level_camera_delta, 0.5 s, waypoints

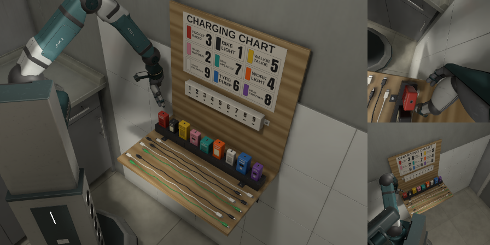R -99 1016 1239, 34 81 -49, -20 57 80, 60, tips 15 9 124, 21 84 125, 4 84 125. Base. Camera 1989, 0 67 74, 100 0 0

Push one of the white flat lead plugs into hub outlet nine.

R553538461493480502499t500500500i500500500m500500500 B500500500
